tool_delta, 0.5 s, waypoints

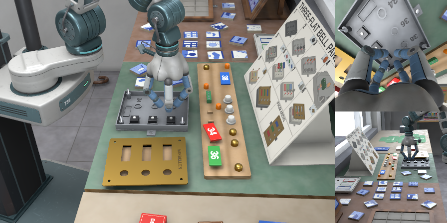R -17 668 952, -1 100 0, 100 1 4, 27, tips 0 -23 157, 23 0 157, 0 23 157, -23 0 157. Base. Camera 725, -2 59 80, 100 3 0

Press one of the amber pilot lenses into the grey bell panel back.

R520645503499500482499t500500500i499500500m500500500r500500500 B500500500
